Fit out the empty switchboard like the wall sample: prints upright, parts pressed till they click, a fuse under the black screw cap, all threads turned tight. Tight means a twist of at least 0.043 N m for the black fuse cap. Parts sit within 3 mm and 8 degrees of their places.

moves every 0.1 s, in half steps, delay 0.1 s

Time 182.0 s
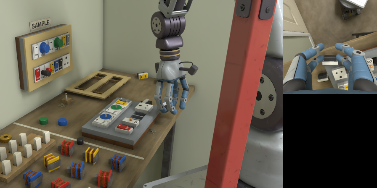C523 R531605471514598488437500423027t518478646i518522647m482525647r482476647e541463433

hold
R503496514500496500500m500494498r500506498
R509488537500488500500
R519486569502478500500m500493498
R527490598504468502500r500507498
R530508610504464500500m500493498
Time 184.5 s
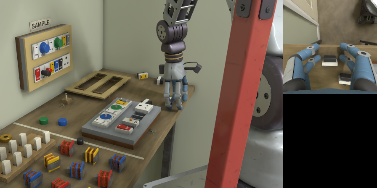C523 R538615502517599497467503406053t518465646i518534647m482535646r482465647e543476451

R500486502
R498470502496500496500
R496460502491498489500t500501500m500499500r500501500
R490462505480496475500t500504499i500494499m500495499r500506499
R486474507471494462500t500501500i500499500m500499500r500501500
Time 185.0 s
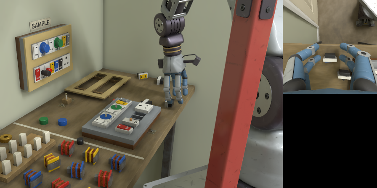C523 R538608502522597493468500405053t518465646i518534647m482535646r482465647e543475449

R483484509468494450500i500501500
R481488509470496444500
R478492508476498440500
R480494505479498437500
R480496503485498437500
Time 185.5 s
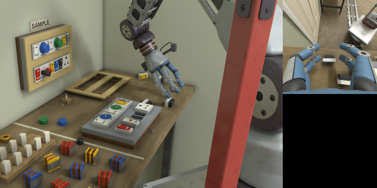C523 R534603504563573473469492405052t518466646i518534646m482533646r482467647e527491458

R482502505490498441500
R484504503495498454500
R490506501498500470500
hold
R500504498500500494500
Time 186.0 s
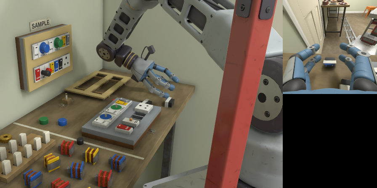C523 R531602505586541470468500405052t518466646i518534646m482534646r482466647e514513463

hold
hold
R502518504500504502500
R502536506500506502500
R502544504500506500500
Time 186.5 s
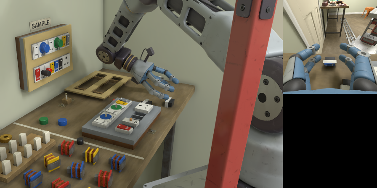C523 R531605505586541469466500406052t518466646i518534646m482534646r482466647e513515463

R500538500t500501500i500499500m500499500r500502500
R500528500t500505500i500495500m500495500r500505500
R500518500
Rt500501500i500499500m500499500r500501500
R500504500t500509498i500487497m500487497r500514497
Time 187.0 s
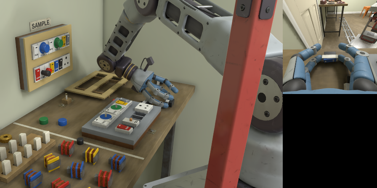C523 R531612505585541468464500407044t518470646i518530646m482530646r482470647e513522466

Rt500518495i500474492m500474492r500527491
Rt500523492i500468487m500467487r500534486
R500498500t500493502i500509503m500500501r500499500
R500484500m500501501r500498501
R498468500500500502500
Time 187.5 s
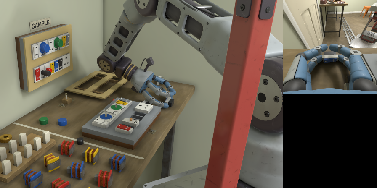C523 R531612505585541468465500407015t518482644i518513642m482529647r482472646e513523466

R492454501497498510500
R484452503495496520500m500499500
R470466506493492539500
R459486511490488557500i500501500m500498500
R451498514493484567500r500502500
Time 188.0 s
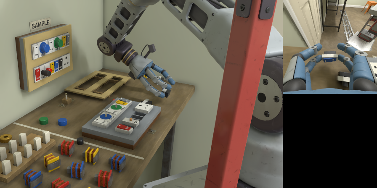C523 R526603506577556469470489405039t518472646i518528647m482530647r482470647e515511463

R447502514497482568500
R445504512503482568500m500498499
R443506512509482568500r500503499
R441508510517480565500
R441510510522480561500
